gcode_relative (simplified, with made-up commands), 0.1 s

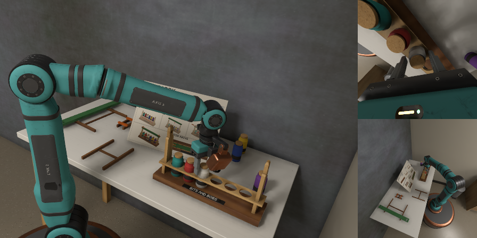R 393 -374 103, 1 -1 -100, 89 -46 1, 56. Camera -428 -718 735, 78 45 -44, 54 -84 10

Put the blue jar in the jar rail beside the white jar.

G91 G1 X3.9 Y-0.3 Z12.8
